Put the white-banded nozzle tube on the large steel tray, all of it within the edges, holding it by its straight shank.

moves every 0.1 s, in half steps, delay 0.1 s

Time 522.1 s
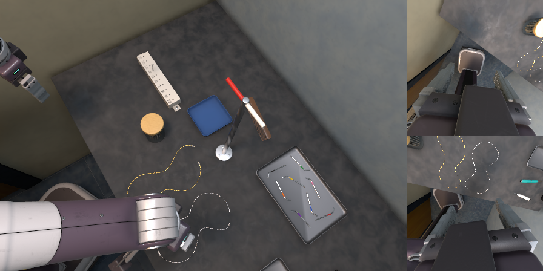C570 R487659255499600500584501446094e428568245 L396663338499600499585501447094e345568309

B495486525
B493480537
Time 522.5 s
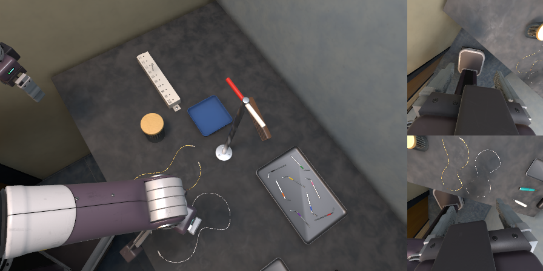C570 R491659264499600500590501456094e434568247 L391663337499600499590500456094e344568302

B488464565
B487461570
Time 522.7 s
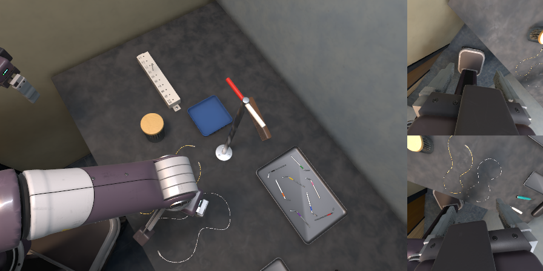C570 R494659270499600500593501463094e436568249 L389663335499600499593500463094e344568299

B486460574
B486460575
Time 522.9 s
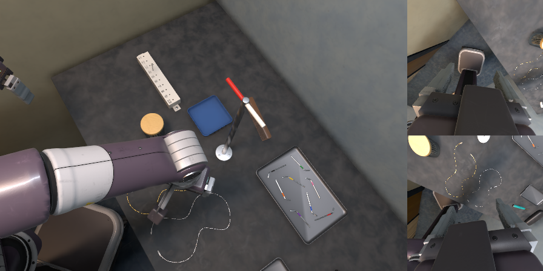C570 R497659279499600500596501473094e442568252 L385663333499600499596500473094e344568293

B487461573
B488463568
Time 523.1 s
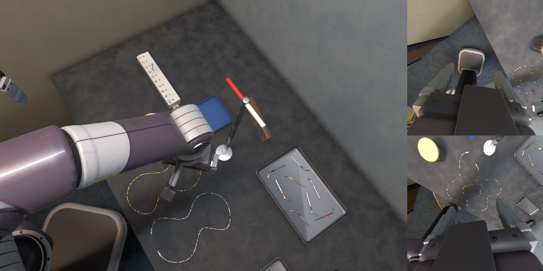C570 R499659292499600500599501487094e449568259 L380663329499600499599501487094e346568282

B488466562
B489470555
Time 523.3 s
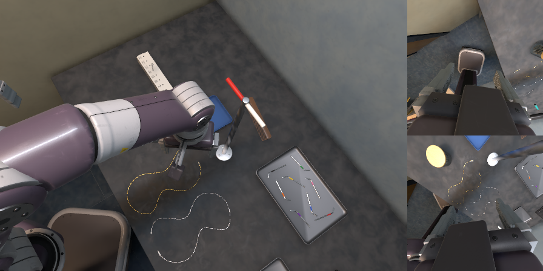C570 R499659299499600499600501495094e451568261 L378663327499600499600501495094e347568279

B491476545
B494482533
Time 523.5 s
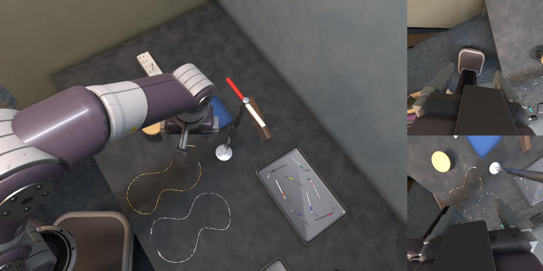C570 R499659308499600499600501504094e455568266 L376663324499600499600501504094e350568272

B496489521
hold
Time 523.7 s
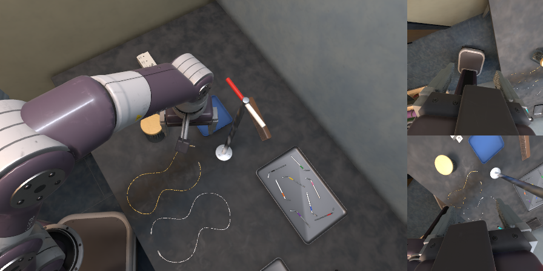C570 R498659311499600499600501507094e456568267 L375663323499600499600501507094e350568270

hold
hold
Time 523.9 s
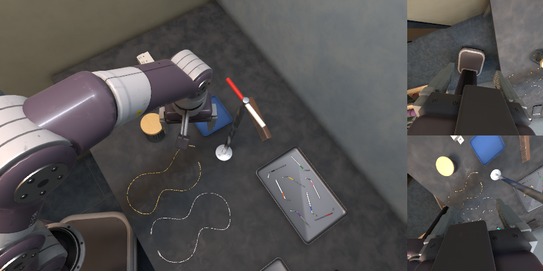C570 R498659312499600499600501508094e456568268 L375663323500600499600501508094e351568270

hold
hold
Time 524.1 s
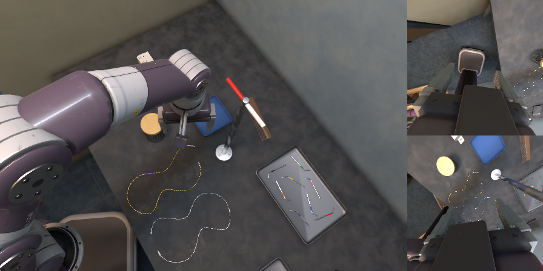C570 R497659312499600499600501508094e456568268 L374663323500600499600500508094e351568270

hold
hold
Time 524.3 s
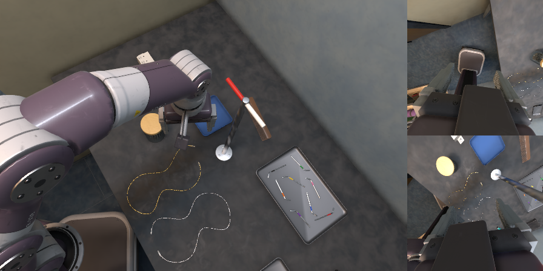C570 R498659312499600499600501508094e456568268 L375663323499600499600501508094e351568270

hold
R487502513506506500460
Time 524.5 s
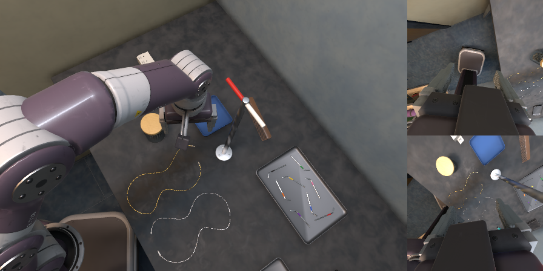C570 R498659312499600499600501508094e456568268 L375663323500600499600501508094e351568270

R480510531513514499460
R469518548517520497460
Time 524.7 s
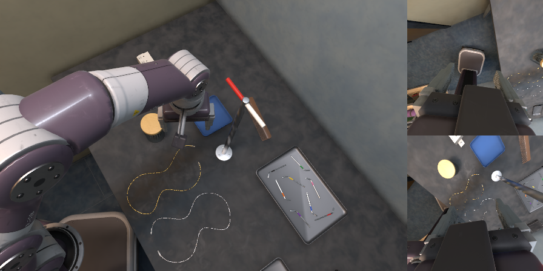C570 R496660314499600502600501505076e456568268 L375663323500600499600501508094e351568270

R459526564520526497461
R452534574521528499500
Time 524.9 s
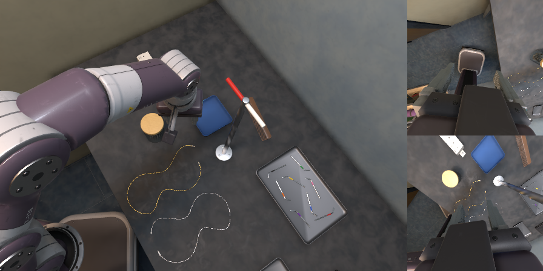C570 R492664322501599510600499493023e454569271 L375663323499600499600501508094e351568270

R449540577521528499500
R449542577523526497500
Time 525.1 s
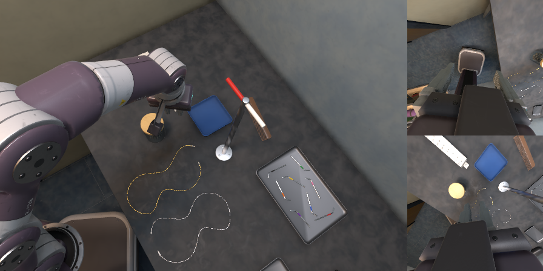C570 R488667329503599516599499485022e453569273 L375663323499600499600501508094e351568270

R448544575521524496500
R449544574520524494500
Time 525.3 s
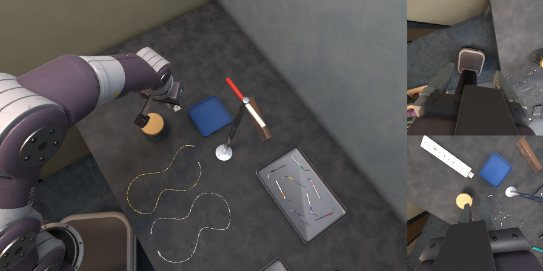C570 R482672337506597522597499475022e451571277 L375663323499600499600501508094e351568270

R451546575520524494500
R452548574520524494500
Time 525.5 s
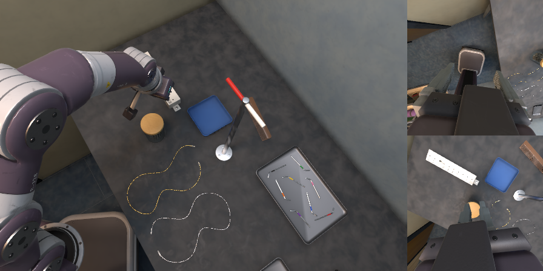C570 R477678345511595528594499466022e449574282 L375663323499600499600501508094e351568270

R454550572518524493500
R454550572518524493500
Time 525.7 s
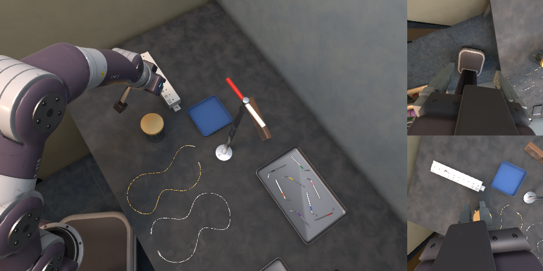C570 R472683353516593532590499457022e447578288 L375663323499600499600501508094e351568270

R454550572520524491500
R455552571518524490500
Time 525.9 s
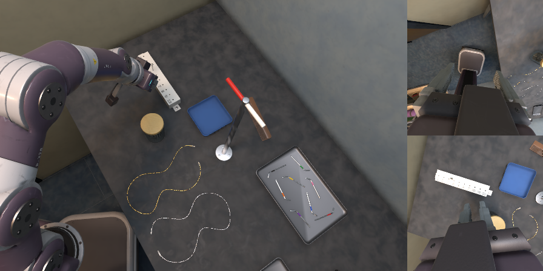C570 R466691364524590537585499447022e441589295 L375663323499600499600501508094e351568270

R459552569517524489500
R465552569518526487500
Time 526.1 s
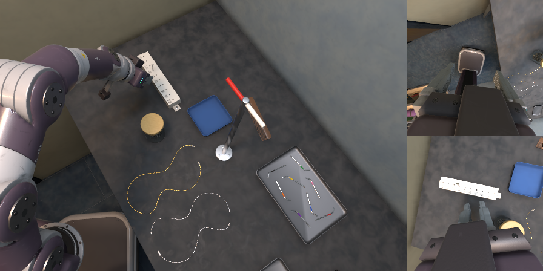C570 R463696369529588539581499441022e439593297 L375663323499600499600501508094e351568270

R469552568520528486500
R473548564518528484500
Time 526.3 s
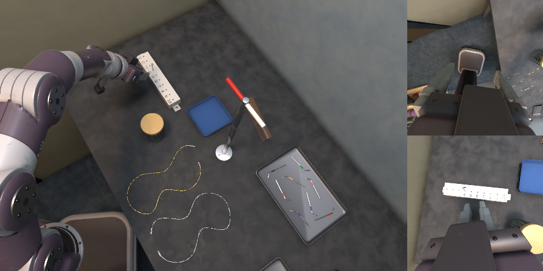C570 R459702377537584540574499433022e434604301 L374663323499600499600501508094e351568270

R480544557516526484500
R489532540513520487500
